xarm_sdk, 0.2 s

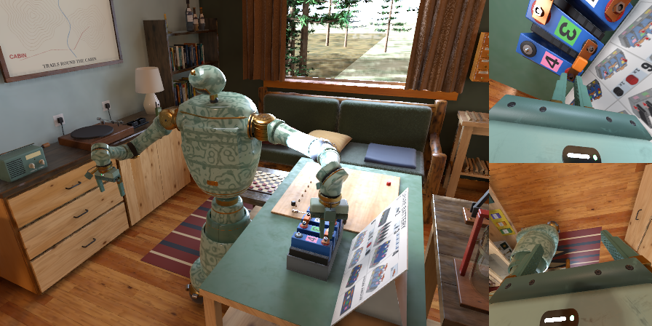R 376 -430 49, -9 -1 -100, 0 -100 1, 110. L 521 588 155, 1 0 -100, -25 97 0, 15. Base. Camera 1414 668 802, -85 -34 -41, -36 93 -2
right.set_servo_cartesian([375.9, -430.0, 49.0, 179.7, 5.3, 0.1])
right.set_gripper_position(850)
left.set_servo_cartesian([520.9, 588.0, 155.3, -179.7, 0.7, -165.7])
left.set_gripper_position(117)
base.move(0.0, 0.0, 0.0)

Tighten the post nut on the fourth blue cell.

right.set_servo_cartesian([375.9, -430.0, 49.1, 179.7, 5.4, 0.0])
left.set_servo_cartesian([521.1, 588.6, 146.6, -179.8, 0.5, -160.6])
base.move(-0.2, 0.0, 0.0)
